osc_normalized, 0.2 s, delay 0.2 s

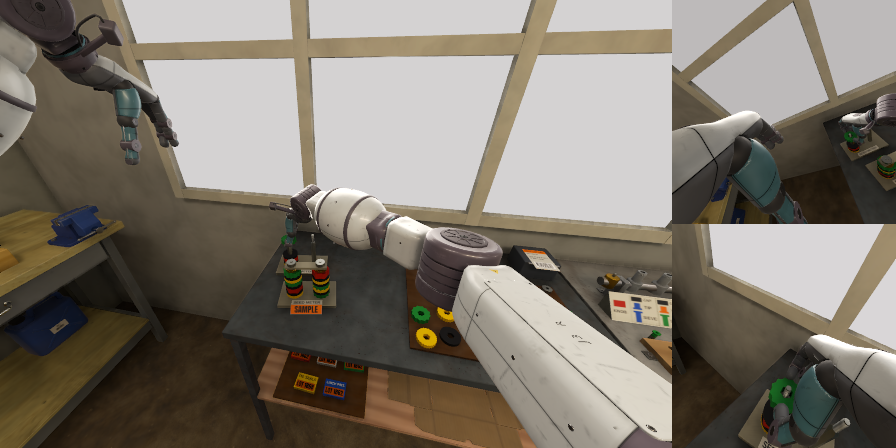R 909 265 136, -6 28 -96, 98 22 0, 29, tips 25 25 135, 24 93 137, 9 56 78. L 669 461 530, 0 0 -100, -99 -17 0, 119, tips 22 14 152, 30 -130 154, 6 -130 154. Base. Camera 173 9 661, 85 9 -52, 10 -99 0

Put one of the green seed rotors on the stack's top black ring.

[-0.001, 0.004, -0.137, 0.000, 0.000, 0.000, 0.77, 0.000, 0.000, 0.000, 0.000, 0.000, 0.000, 0.000, 0.000, 0.000, 0.000, 0.000, 0.000, 0.000, 0.000, 0.000, -1.00, 0.000, 0.000, 0.000, 0.000, 0.000, 0.000, 0.000, 0.000, 0.000, 0.000, 0.000, 0.000]
